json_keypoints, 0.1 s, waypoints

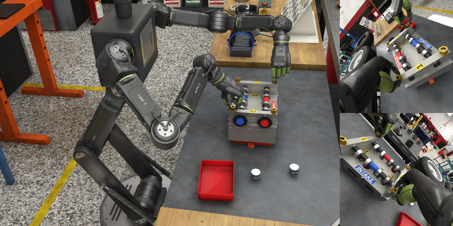R 448 -108 167, 0 -1 -100, 98 21 -1, 3, tips 17 34 124, 15 60 125, 6 45 63, -11 43 56, -22 42 51. L 599 109 169, 1 1 -100, -1 100 1, 3, tips 12 -35 123, 20 -60 125, 7 -45 63, -10 -42 56, -22 -41 51. Base. Camera 560 -1371 1026, -23 79 -57, 97 22 -7
{"right": {"points": [449.0, -106.8, 286.8, 437.2, -110.9, 166.9, 459.8, -106.1, 166.7], "thumb": [17.0, 34.2, 123.7], "index": [15.5, 60.3, 124.9], "middle": [6.4, 44.5, 63.0], "ring": [-10.5, 43.0, 56.1], "little": [-21.9, 42.0, 50.8]}, "left": {"points": [597.8, 108.6, 288.8, 598.7, 120.7, 168.9, 599.0, 98.0, 168.7], "thumb": [12.5, -34.5, 123.4], "index": [20.1, -59.7, 125.3], "middle": [6.9, -44.8, 62.7], "ring": [-10.4, -42.4, 56.3], "little": [-21.7, -41.5, 51.2]}, "base": [0.0, 0.0, 0.000]}

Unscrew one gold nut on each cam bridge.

{"right": {"points": [449.2, -107.0, 287.1, 440.8, -114.7, 167.3, 455.9, -101.4, 167.0], "thumb": [17.3, 51.2, 118.2], "index": [18.5, 43.4, 118.4], "middle": [6.6, 44.1, 63.4], "ring": [-10.7, 43.3, 56.0], "little": [-21.2, 41.2, 51.4]}, "left": {"points": [596.8, 109.8, 288.9, 592.0, 118.9, 169.0, 602.1, 101.7, 168.9], "thumb": [19.0, -47.5, 118.8], "index": [17.7, -45.7, 119.8], "middle": [6.8, -43.8, 64.0], "ring": [-10.6, -42.8, 56.2], "little": [-21.0, -40.7, 51.8]}, "base": [0.1, 0.4, 0.000]}
